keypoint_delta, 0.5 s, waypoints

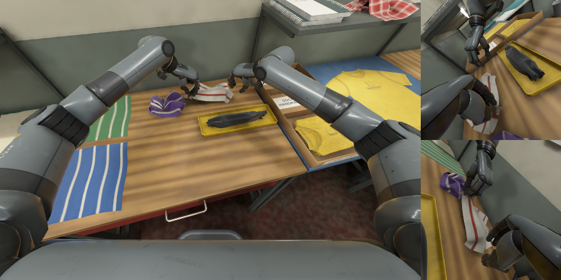R 118 442 593, -5 97 23, -76 -18 63, 28, tips 17 25 124, 25 69 124, 6 69 124, -13 40 66. L -85 448 562, 0 100 1, -93 0 -36, 0, tips 18 -43 122, 24 -57 124, 6 -53 122, -14 -43 57. Base. Head 0 55. Camera 1305, 0 82 57, 100 0 0

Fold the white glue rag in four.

R486515494489497524475494498t500500500i500501500m500500500r500500500 Lt502486494i499508497m500503499r500501500 B500500500
